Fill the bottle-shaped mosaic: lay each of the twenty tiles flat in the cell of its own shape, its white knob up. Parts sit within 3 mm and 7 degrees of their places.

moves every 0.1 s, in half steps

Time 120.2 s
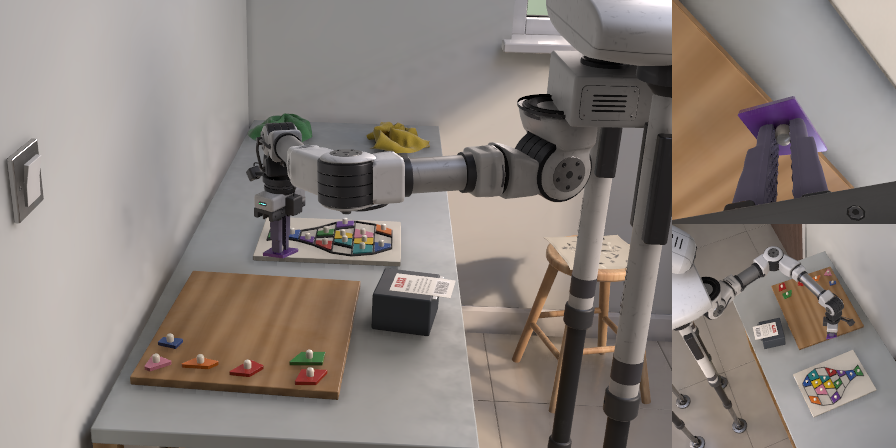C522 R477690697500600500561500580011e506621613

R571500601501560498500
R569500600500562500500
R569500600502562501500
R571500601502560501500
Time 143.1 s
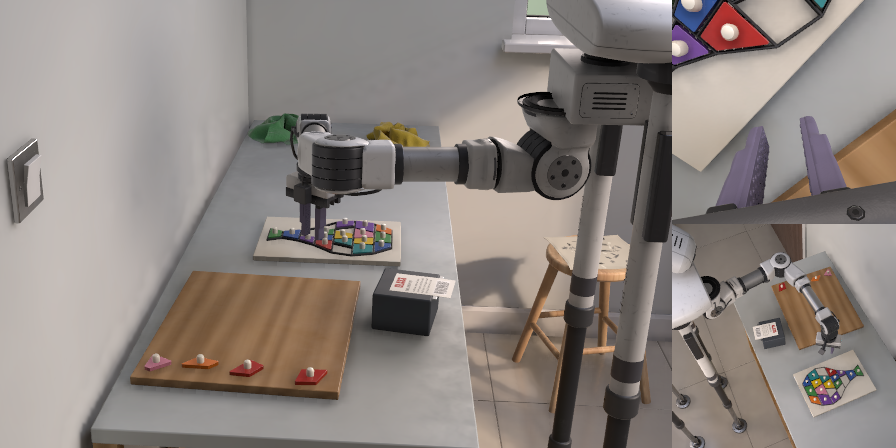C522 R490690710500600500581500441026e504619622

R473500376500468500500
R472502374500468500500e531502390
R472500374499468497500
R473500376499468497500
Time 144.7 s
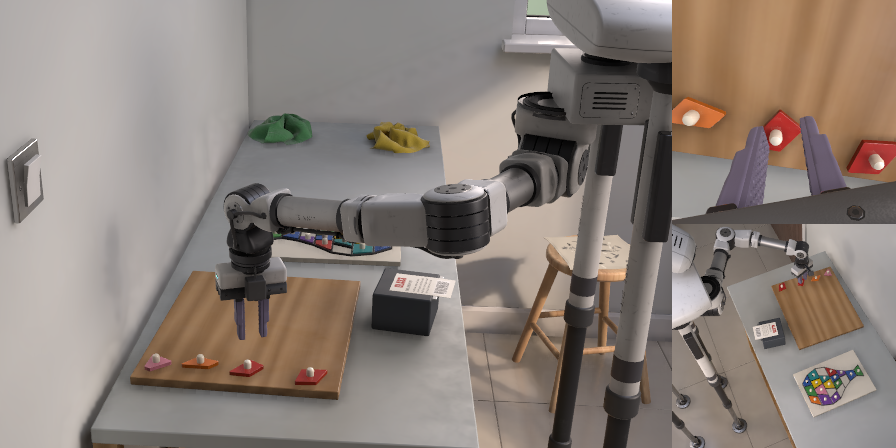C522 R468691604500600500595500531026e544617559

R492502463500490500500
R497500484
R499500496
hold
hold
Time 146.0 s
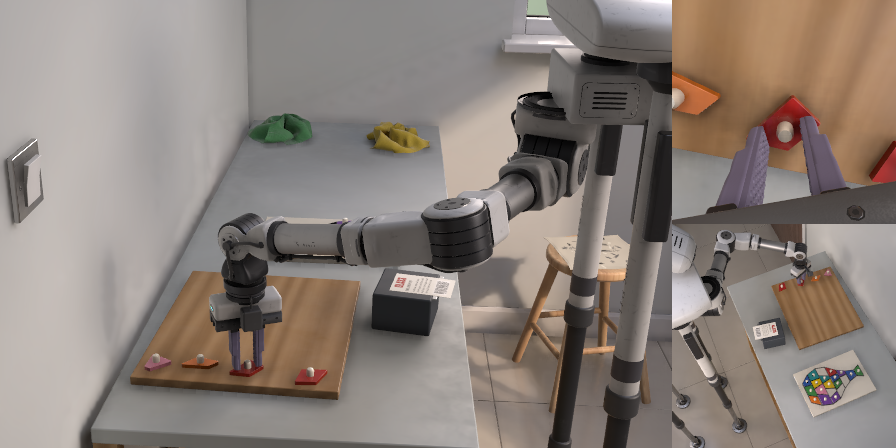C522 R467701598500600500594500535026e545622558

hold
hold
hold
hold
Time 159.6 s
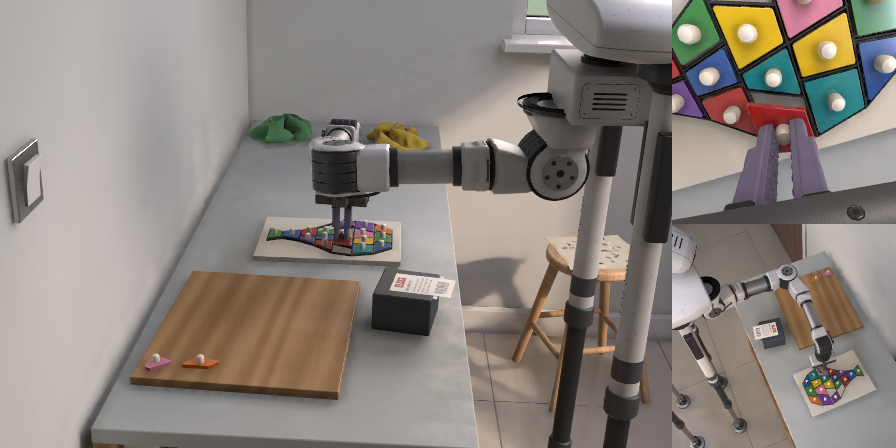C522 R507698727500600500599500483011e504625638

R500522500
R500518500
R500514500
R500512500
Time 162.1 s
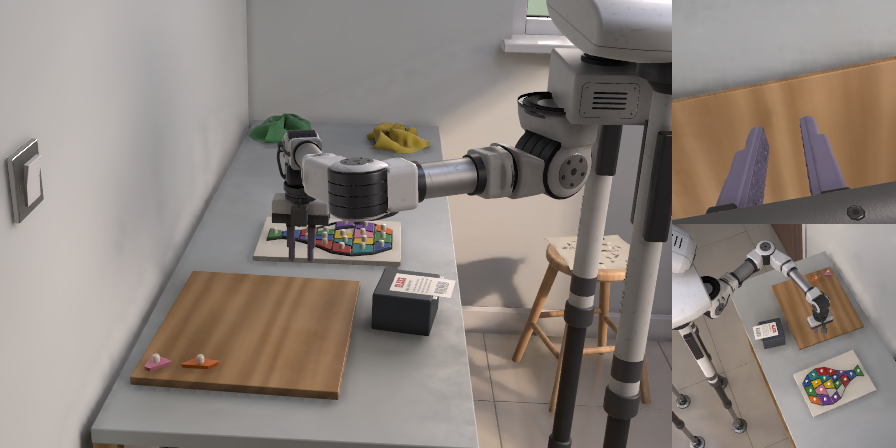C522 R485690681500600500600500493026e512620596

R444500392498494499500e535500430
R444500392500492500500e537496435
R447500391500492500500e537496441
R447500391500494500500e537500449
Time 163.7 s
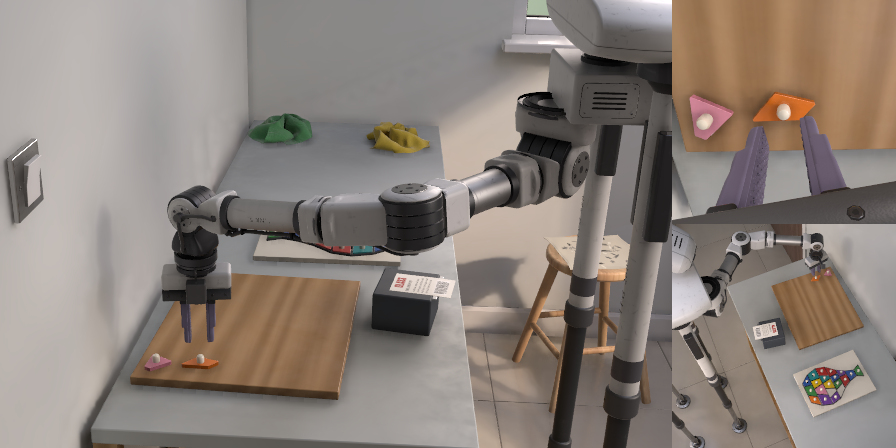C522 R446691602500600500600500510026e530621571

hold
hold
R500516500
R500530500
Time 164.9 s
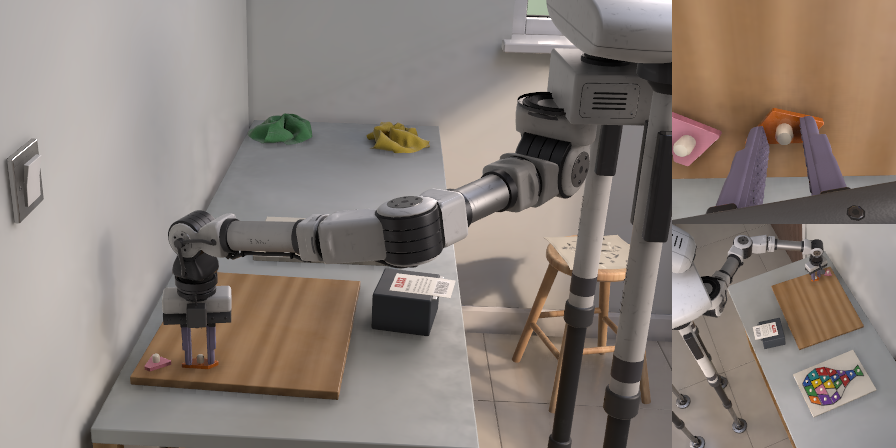C522 R446702602501600500599500510023e529626572

hold
hold
hold
R499498502
R499488502
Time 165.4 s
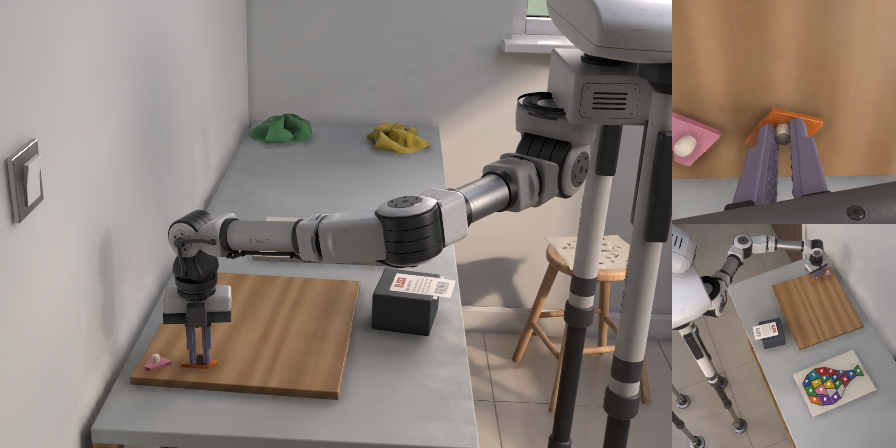C522 R446701603501600500599500510011e529626572

R502478501
R503470503500502500500
R505466510500506500500
R510468531500514500500
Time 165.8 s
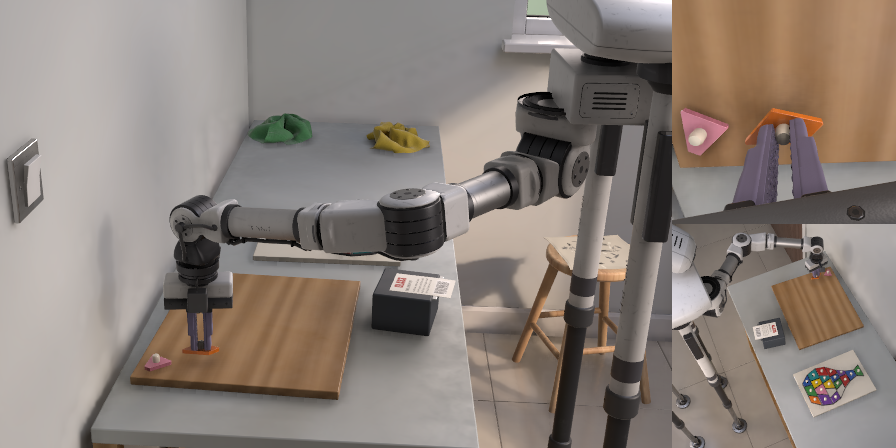C522 R447695604500600500600500507011e529623571

R518472553500522500500
R526478579500534500500
R532486598501544498500e485498512
R538492610501548498500
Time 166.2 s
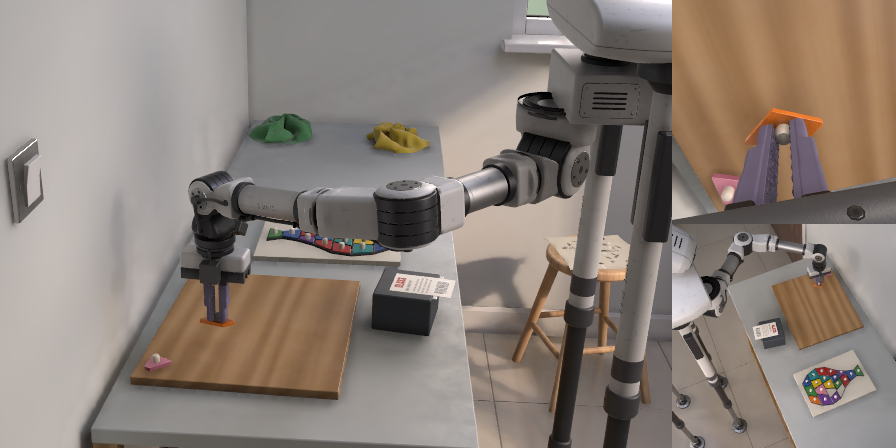C522 R453690623500600500598500479011e528621573

R541496616500550500500
R540498617500552500500
R540500617501552498500
R539500619503552499500
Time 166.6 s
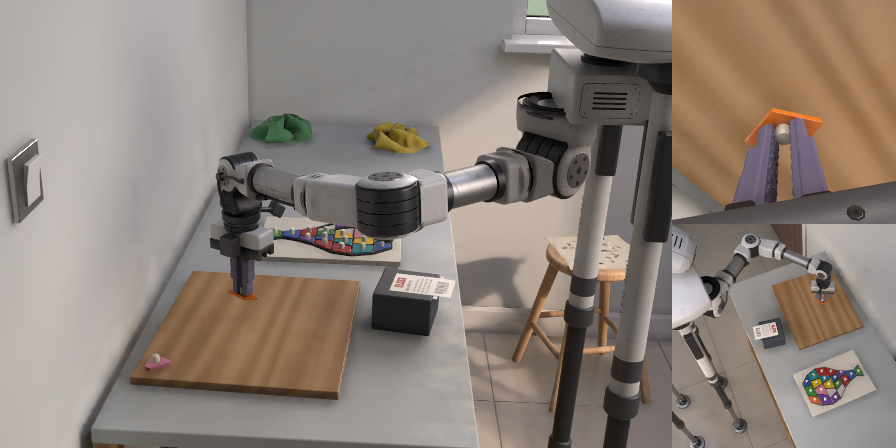C522 R462690649501600499582499443011e521620580

R541500620502552501500
R542500618500552500500
R540500617500552500500
R540500617500552500500
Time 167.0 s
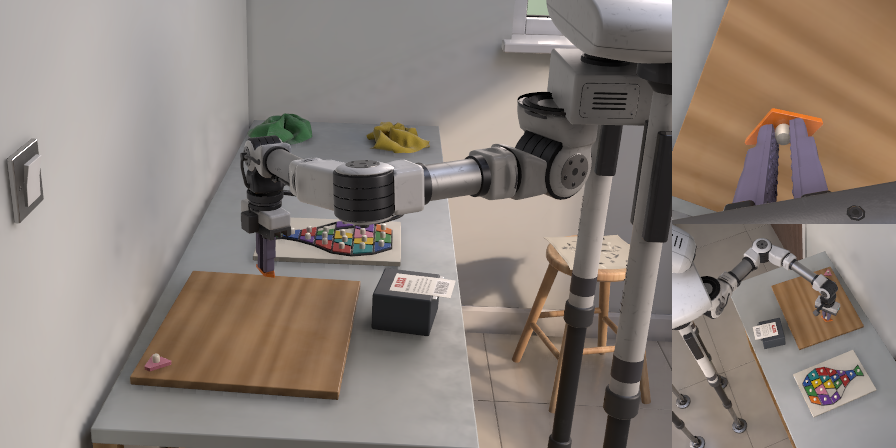C522 R471690675500600499553499415011e513620594

R542500618502552501500
R542500618502552501500
R539500619500552500500
R539500619500552500500
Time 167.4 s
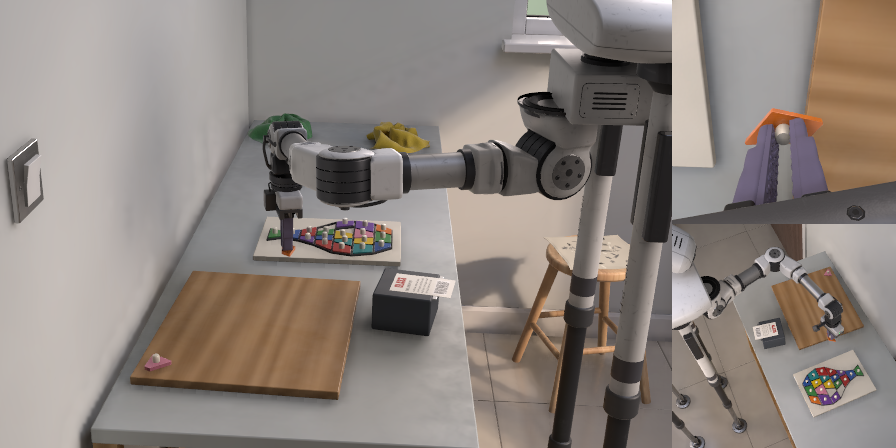C522 R480690701500600499516499401011e506620613

R542500618501552498500
R542500618502552501500e490512602
R540500617502552501500e496512602
R540504617500552500500e504512611
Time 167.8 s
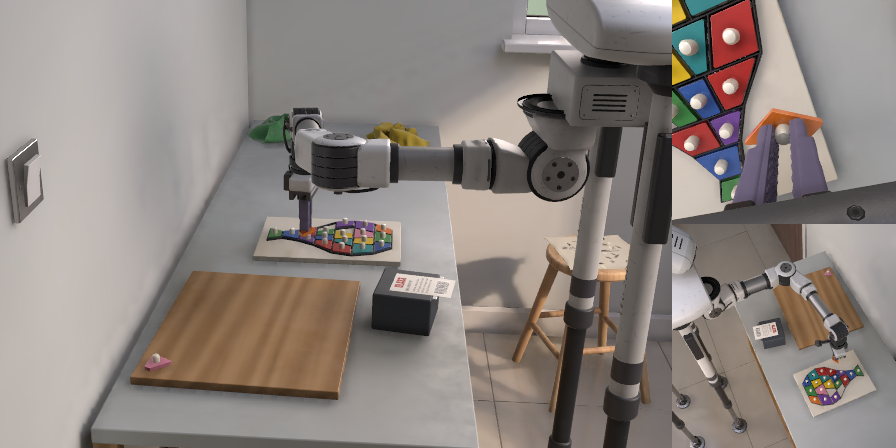C522 R488690727501600500476500403011e504622636

R540510617500552500500
R539516613502550501500
R536520603502546501500
R529520582502536501500
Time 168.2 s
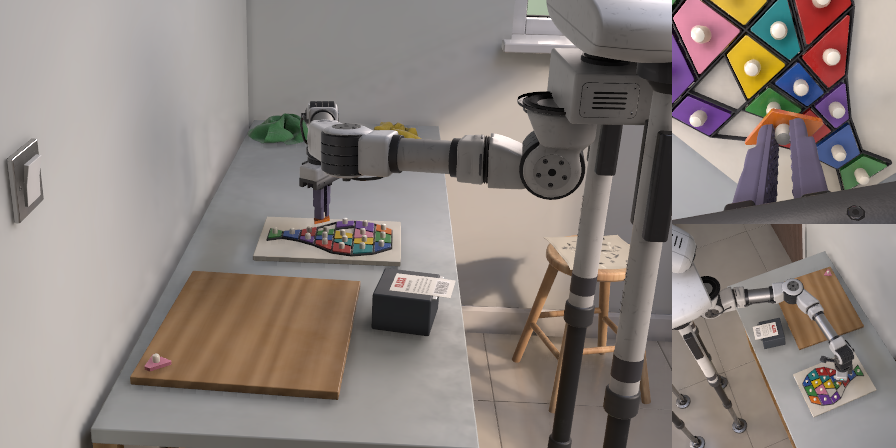C522 R496694751501600500443500418011e507625660

R522518560500526500500
R511512536500516500500
R505506516502508501500
R502502507
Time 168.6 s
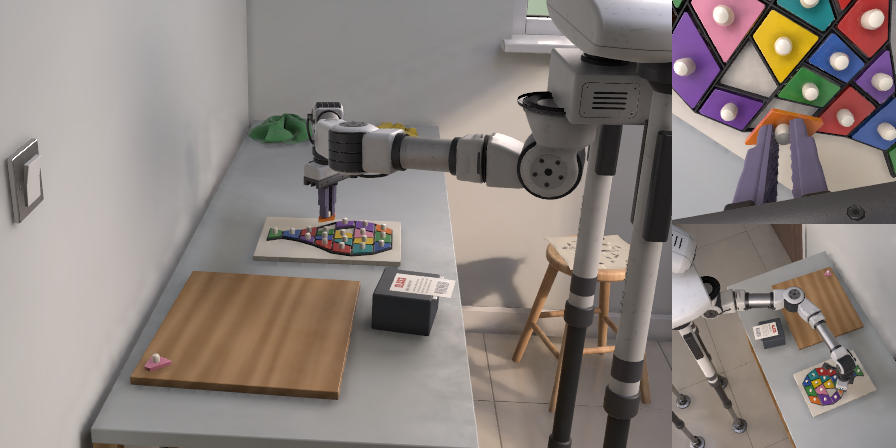C522 R499696758501600500434500425011e511626669

hold
R500500500
hold
hold
R500510500
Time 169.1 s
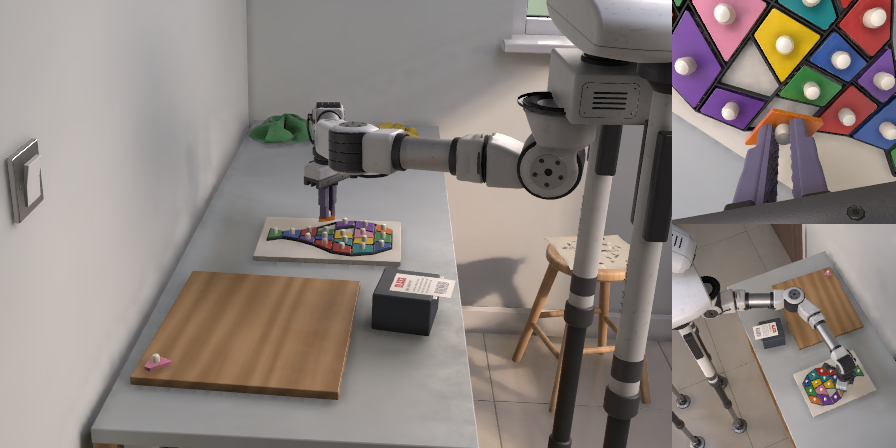C522 R499696758501600500435501424011e511626669

R500520500500502500500
R500522500
R498518499
R498514499499500502500
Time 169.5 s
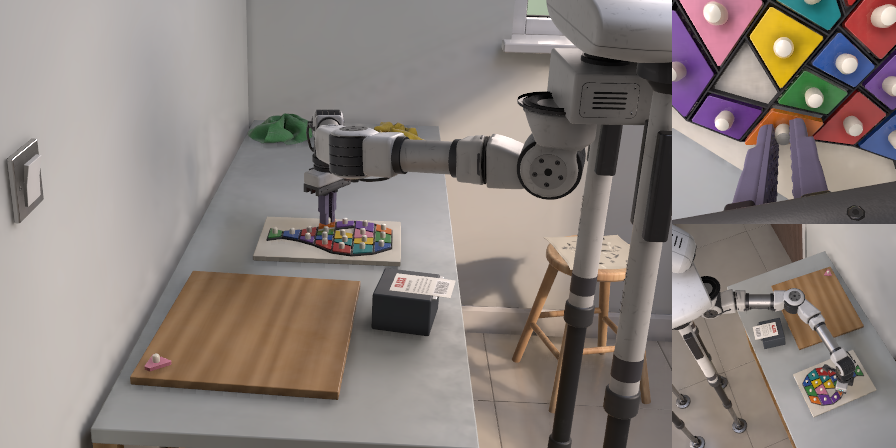C522 R499701758501600500434500425011e511629670

R500512500
R500508500
R500506500500500500510
hold
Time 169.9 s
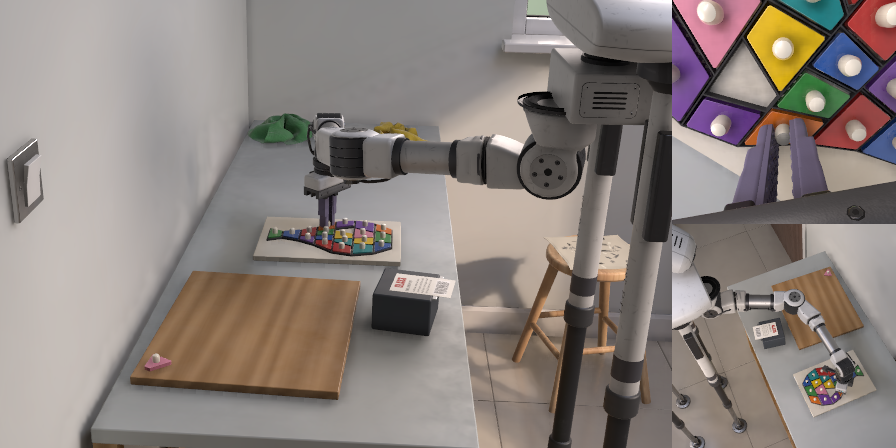C522 R499703758500600500434500425011e511629670

R500502500
hold
hold
hold
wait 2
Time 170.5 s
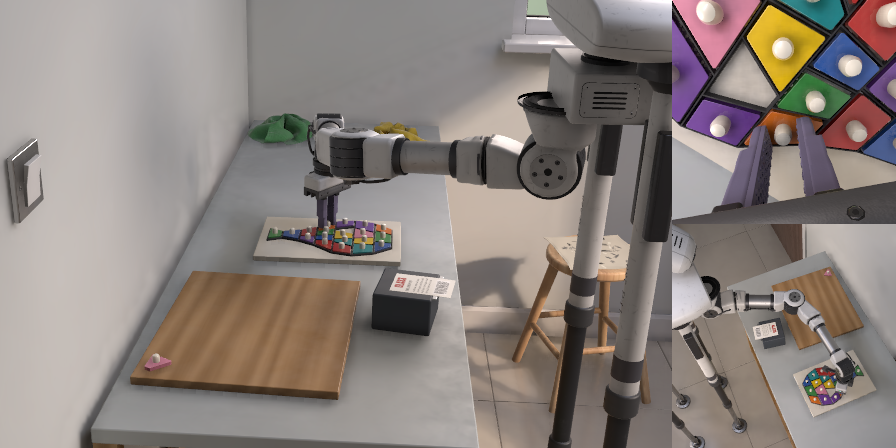C522 R499703758500600500434500425021e511629670

R500488500
R500476500
R497466497
R493462489500498500500
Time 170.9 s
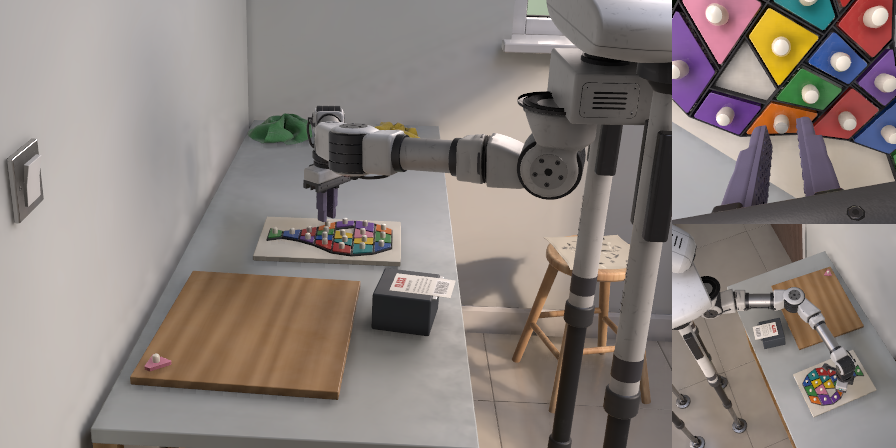C522 R498697757500600500434500425021e511627669

R487464470500494500500
R477470450500490500505
R465478424501486498500
R456486407499482497500
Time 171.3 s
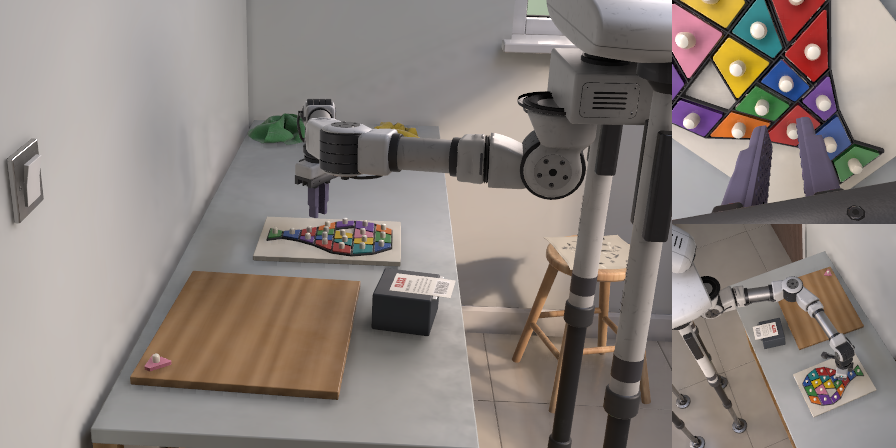C522 R492691744500600500441500419021e507623658

R450492394498478499500
R447496389500478500500
R446498386500478500500
R446500386500478500500
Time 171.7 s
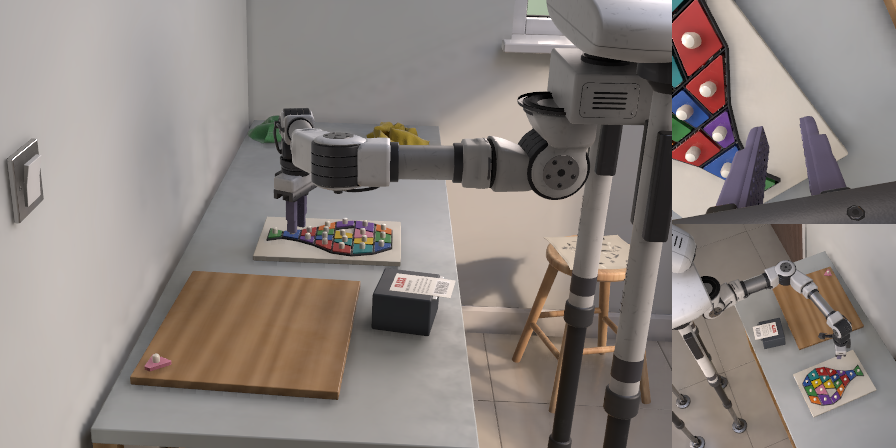C522 R481690720500600500455500411026e504622636

R448502387498478499500e505506406
R448500387498478499500e510506408
R448500387500478500500e514498412
R447502384500478500500
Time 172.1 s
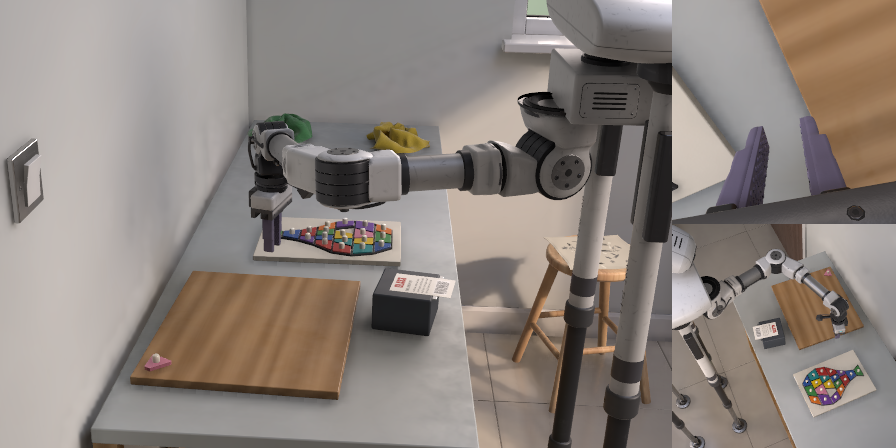C522 R470691695500600500471500404026e506622615

R446500386498478499500
R445496388498478499500
R448500387500478500500
R447502384500478500500
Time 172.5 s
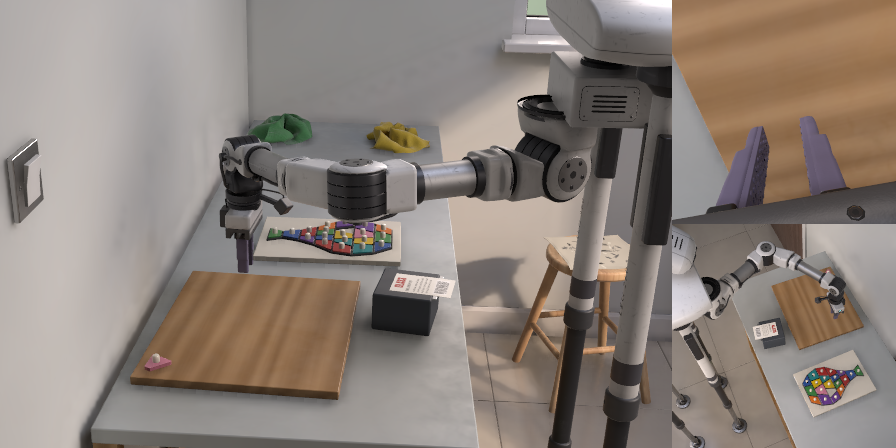C522 R458690669500600500487500401026e510621599

R446500386500478500500
R447500389500478500500
R448500387500478500500
R446500386498478499500
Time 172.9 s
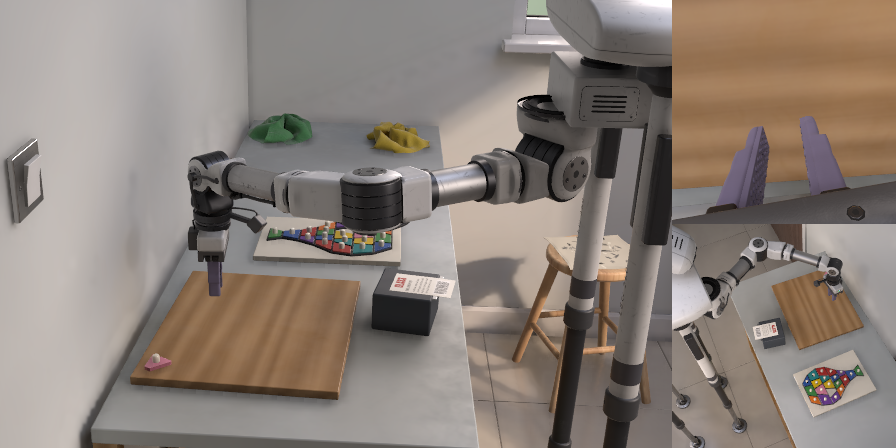C522 R447690644501600501504500400026e516621589

R446500386497478501500
R446500386499478502500
R448500387500478500500
R449502389500478500500
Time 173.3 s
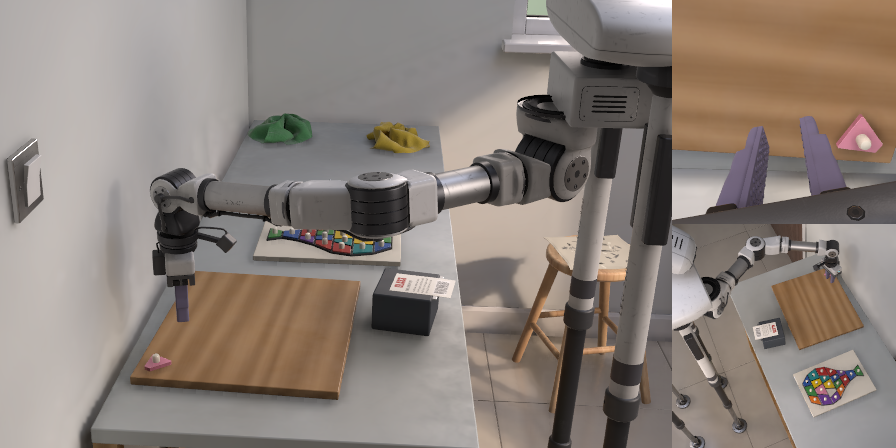C522 R435690619501600500521500402026e518622586

R453504403499480502500
R462504419499484502500
R475502445498488499500
R485500469
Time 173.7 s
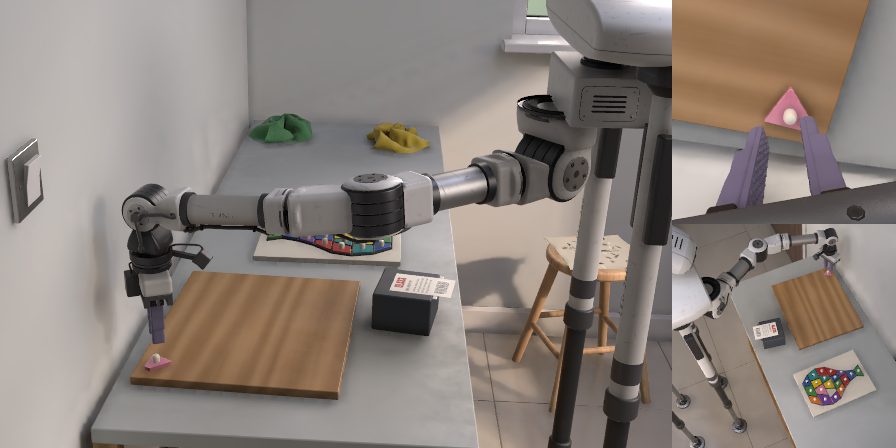C522 R428691604501600500532500405026e516623588

R494500487499498502500
hold
hold
hold
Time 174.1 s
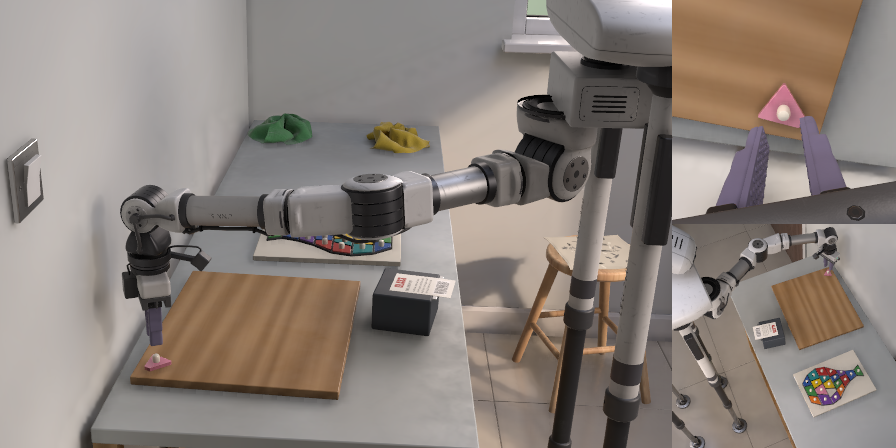C522 R428691603500600500532500405026e516624588

R497514501
R497530501
R500536500
R500532500
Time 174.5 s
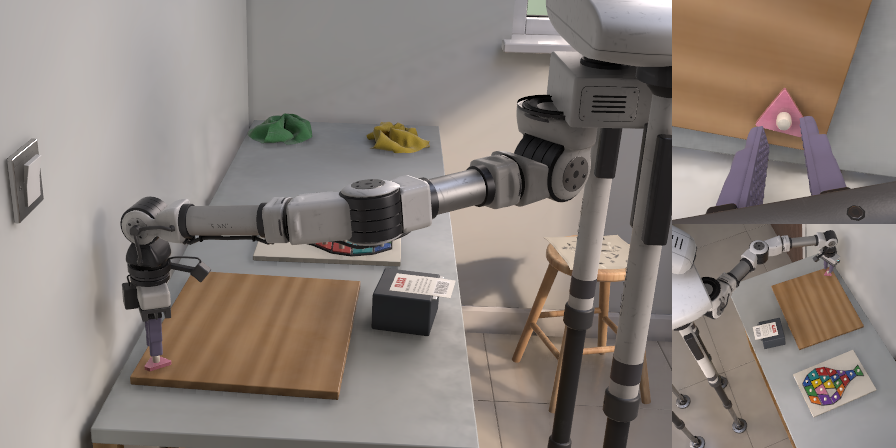C522 R427697603500600500532500405026e516626589

R500528500
R500522500
R500516500
R499510502500500500480
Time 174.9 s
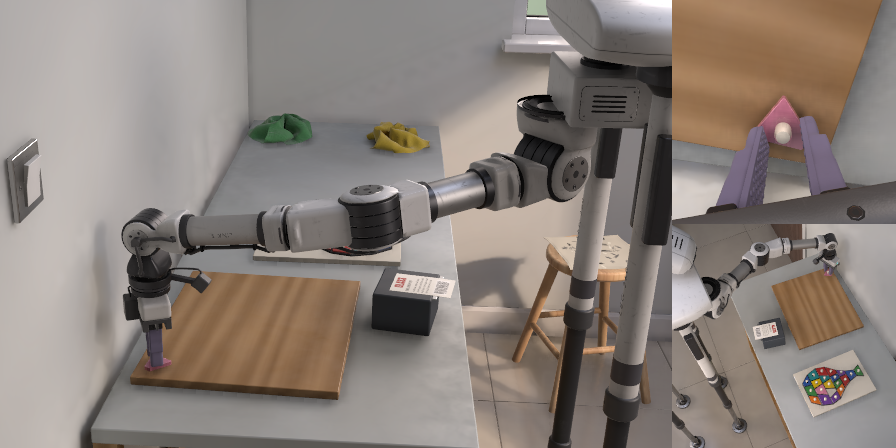C522 R427701603500600500532500405026e516629590

hold
hold
hold
hold
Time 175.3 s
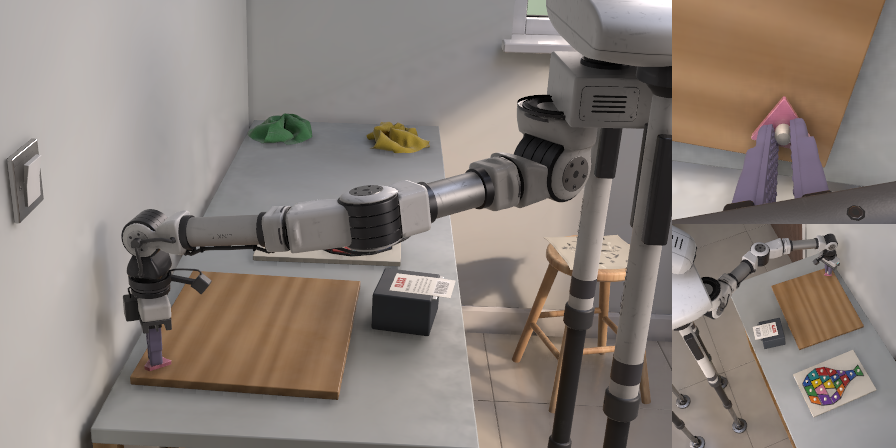C522 R427702603500600500532500405011e515629590

hold
R500498500
R500490500
R502478501
R503470503
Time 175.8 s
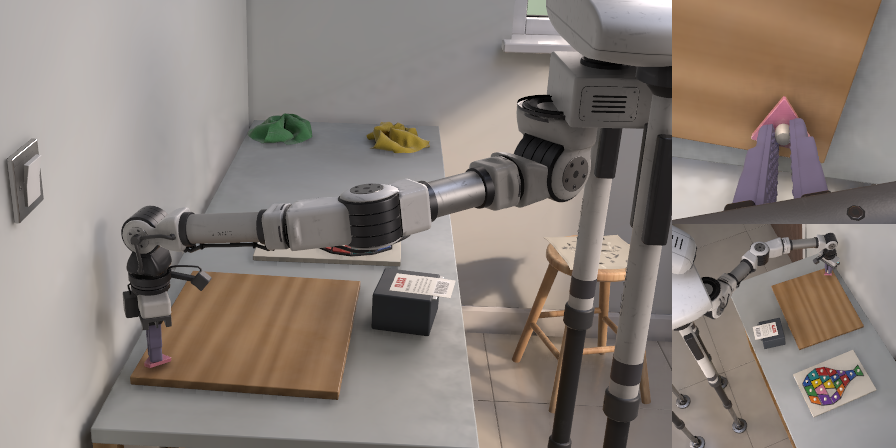C522 R427699603500600500532500405011e516628589

R505466510500502500500
R516466529500506500500
R529470550501510498500
R542478576501516498500
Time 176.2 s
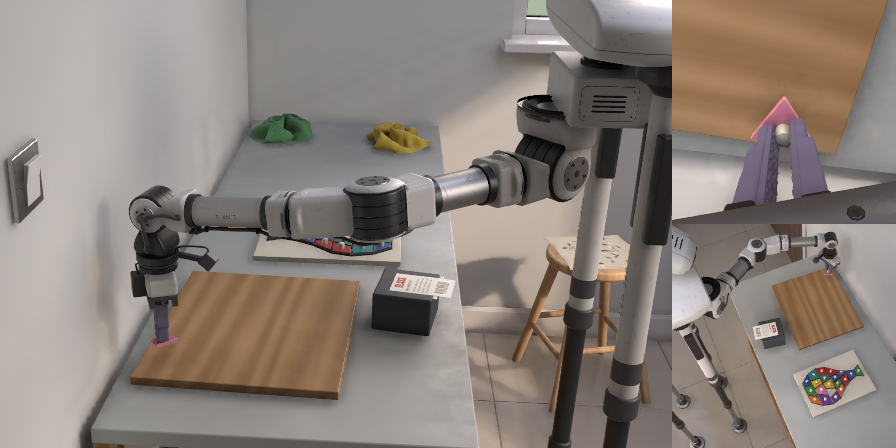C522 R431692609500600500528500404011e517623586

R552486596500520500500
R560494608500522500500
R563496613501522498500
R564498615501524498500
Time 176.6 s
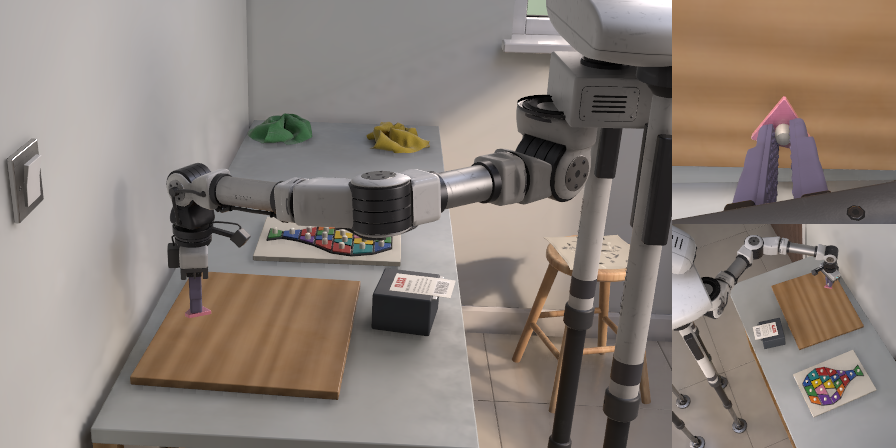C522 R443690632500600500512500401011e519621584

R563500617501524498500
R563502617500524500500
R563502617500522500500
R563500617501522498500
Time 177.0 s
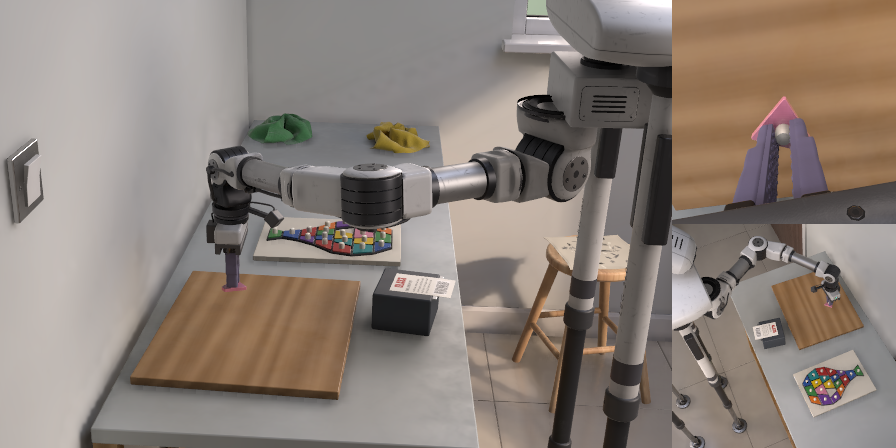C522 R457690657500600499495499400011e515619590

R564500615501524498500
R564500615502524501500
R564500615502524501500
R564500615500524500500
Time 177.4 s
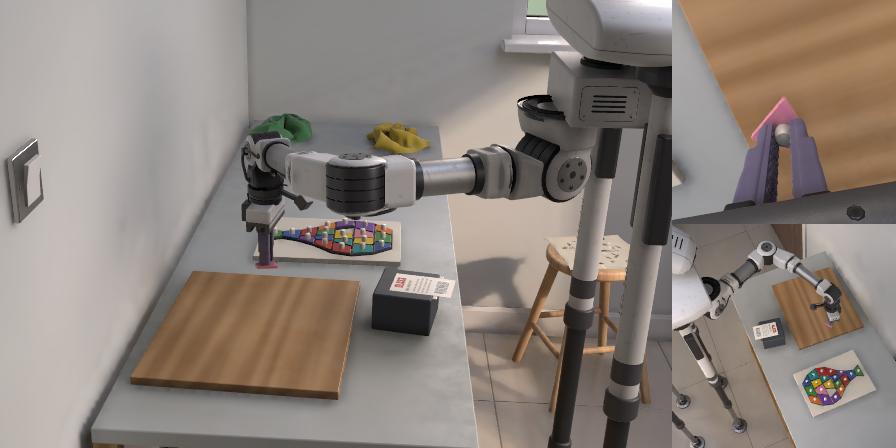C522 R471690683500600500477500403011e509619603

R564500615500524500500
R562500614501522498500
R562500614501522498500e482514589
R563500617500524500500
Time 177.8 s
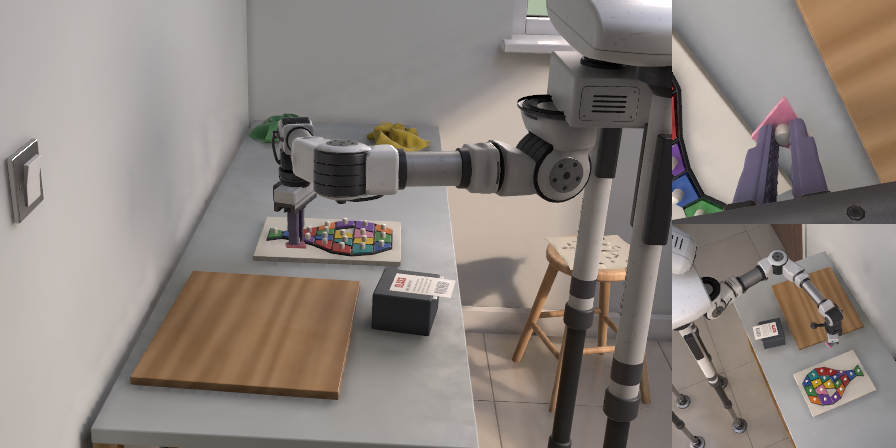C522 R485690708501600499460500408011e504620622

R563500617502524501500
R564504615502524501500
R562510614502522501500
R560516609500522500500
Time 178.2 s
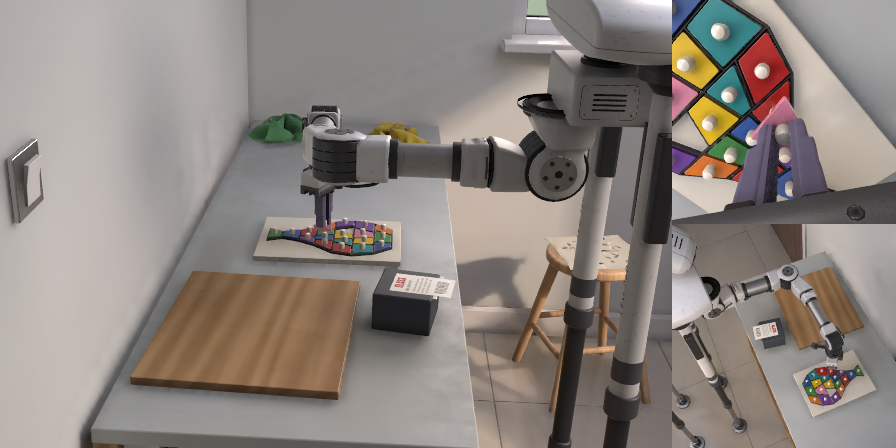C522 R498691734500600500444500417011e504622645

R556520602500520500500
R546520581502516501500
R532516560502512501500
R517510536502508501500
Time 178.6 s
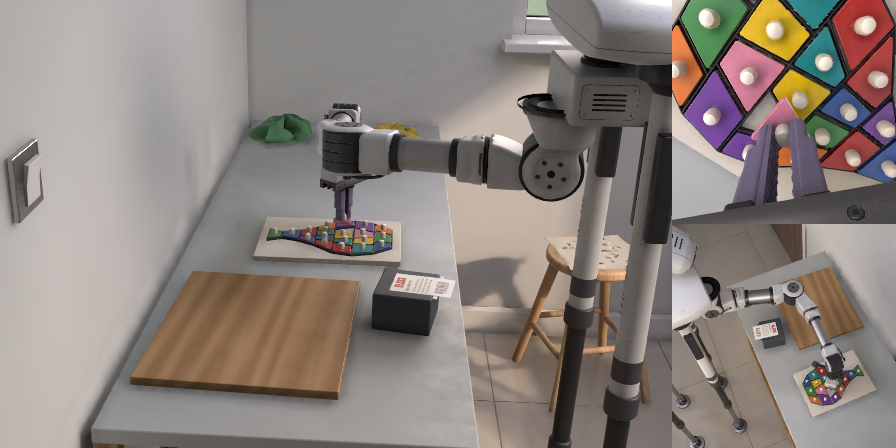C522 R508695752500600499434500425011e508625663

R509506516
R502502505
hold
hold
hold
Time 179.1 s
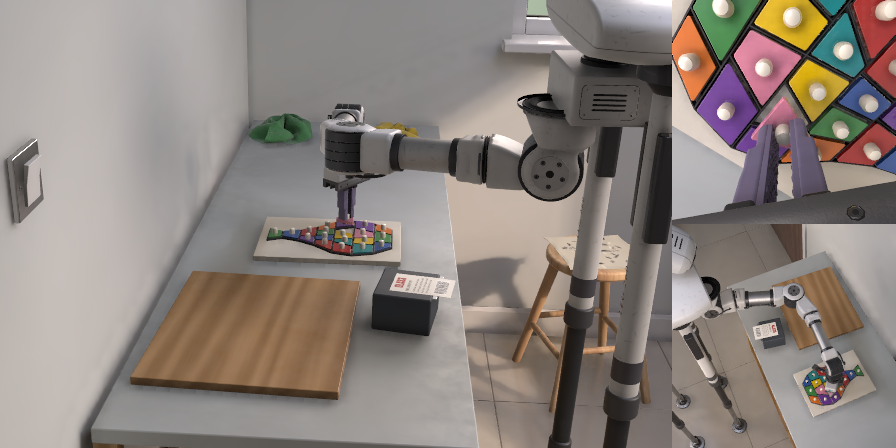C522 R509696754500600500433500426011e509625665

R501510498
R500520500
R500522500
R500518500
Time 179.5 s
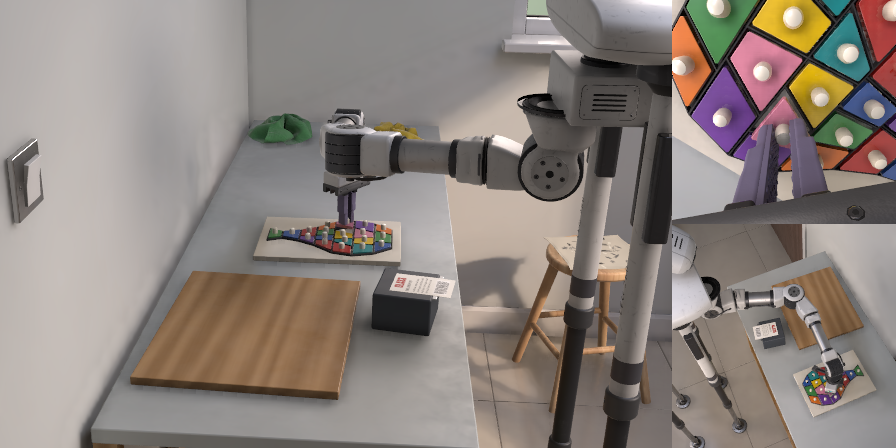C522 R510699754500600500433500426011e509627665

R500514500
R499512502
R500508500
R500506500500500500510
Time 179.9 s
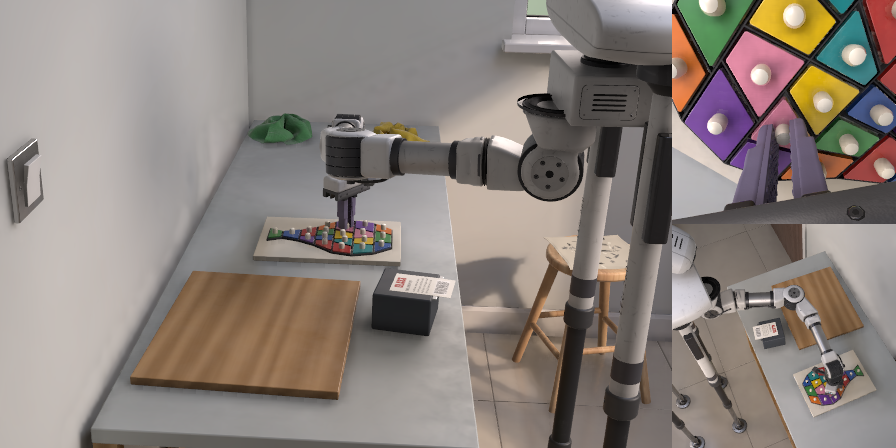C522 R510702754500600500433500426011e510628666

hold
R500502500
hold
hold
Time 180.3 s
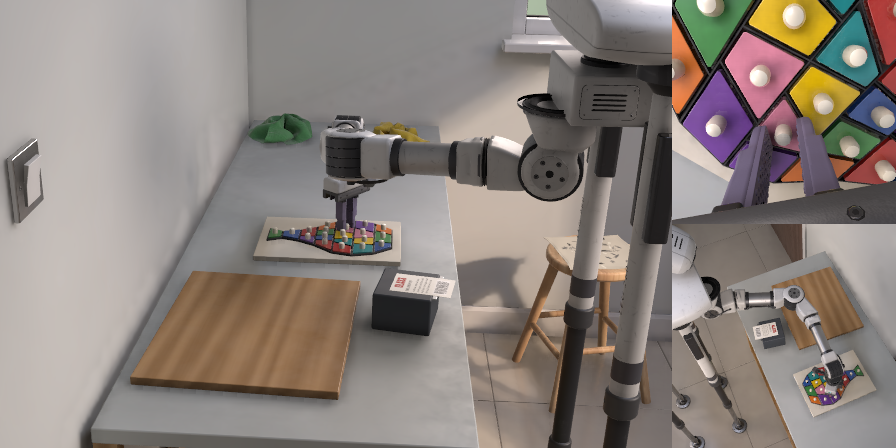C522 R510703754500600500433500426021e510628666

hold
R500470500
R500436500
R503412497
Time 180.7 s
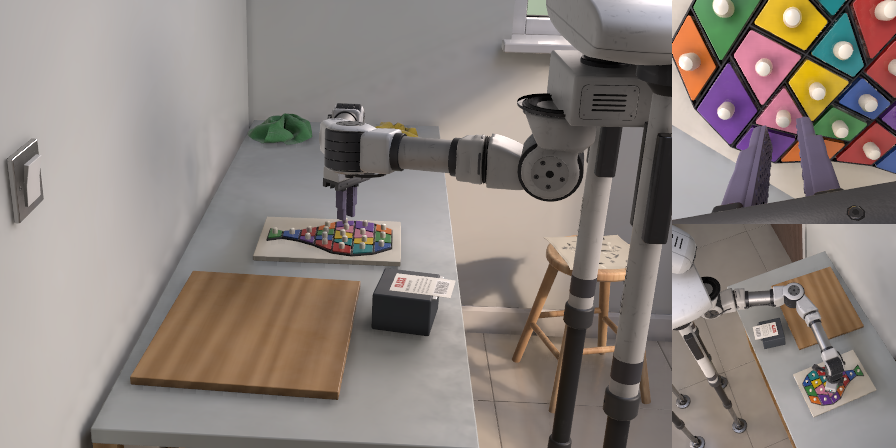C522 R510694754500600500433500426021e509625665

R507402492498500499539
R514406477
R526420460
R540442440
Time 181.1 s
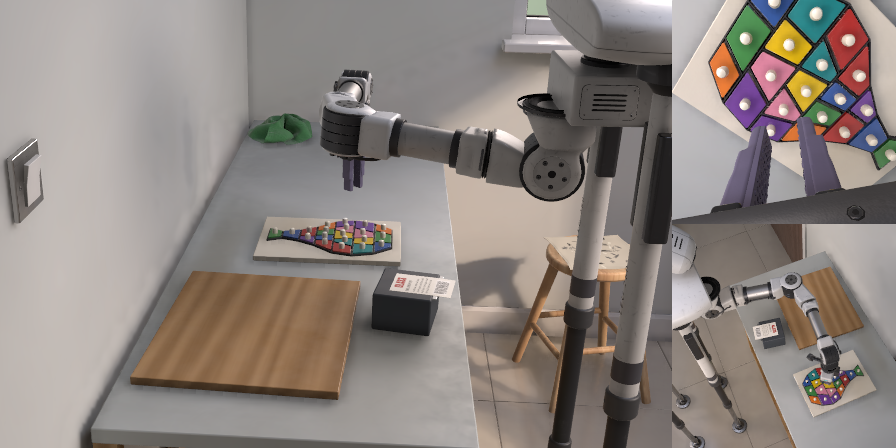C522 R514674748500600500433500426029e508614660

R551462427e485486433
R558478418e487490428
R559490415e489490427
R555496421
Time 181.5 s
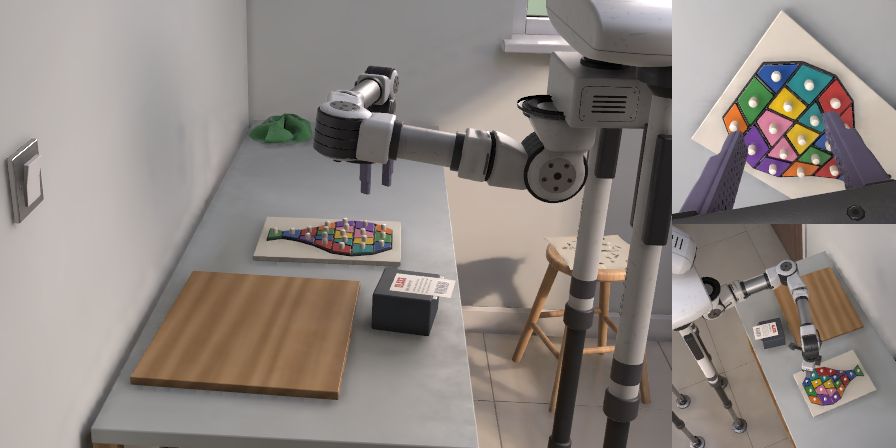C522 R526670730500600500433500426060e505611645

R545500437
R530502457
R517502474
R510502489
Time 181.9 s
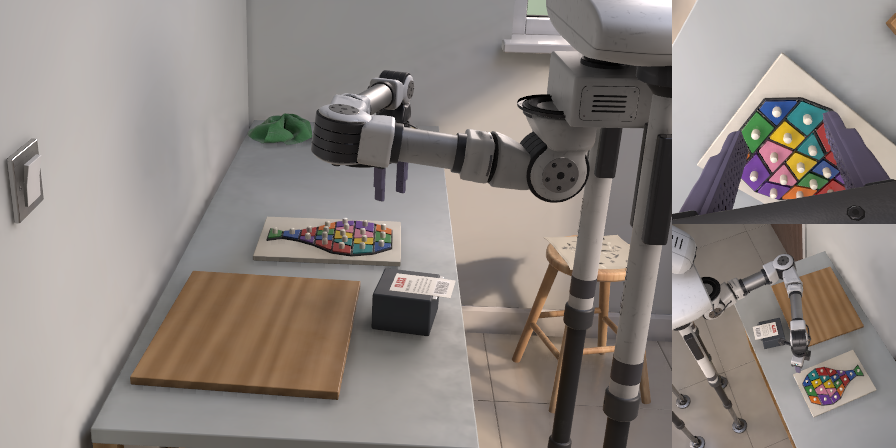C522 R532670722500600500433500426060e504610637

hold
R500500500
hold
hold
